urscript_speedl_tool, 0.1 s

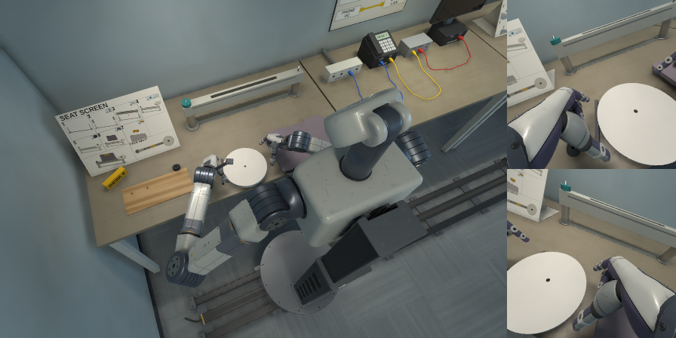R 67 1100 704, -34 93 -15, -40 0 92, 72, tips 15 -12 123, 15 105 124, 6 43 74, -10 40 66, -22 39 59. L -128 1101 620, 35 93 15, 40 0 -92, 72, tips 15 12 123, 15 -105 124, 6 -44 74, -10 -41 66, -21 -39 60. Base. Camera 1962, 1 87 49, 100 -1 0

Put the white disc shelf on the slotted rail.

speedl(in_tool([-0.006, -0.002, 0.019, -0.02, 0.00, 0.04]), a=5) # right
rq_move(66) # right
set_thumb([0.000, 0.000, 0.000]) # right
set_index([0.000, 0.000, 0.000]) # right
set_middle([0.000, 0.000, 0.000]) # right
set_ring([0.000, 0.000, 0.000]) # right
set_little([0.000, 0.000, 0.000]) # right
speedl(in_tool([-0.007, 0.000, 0.018, 0.00, 0.00, 0.00]), a=5) # left
rq_move(65) # left
set_thumb([0.000, 0.000, 0.000]) # left
set_index([0.000, 0.000, 0.000]) # left
set_middle([0.000, 0.000, 0.000]) # left
set_ring([0.000, 0.000, 0.000]) # left
set_little([0.000, 0.000, 0.000]) # left
set_base([0.000, 0.000, 0.00])
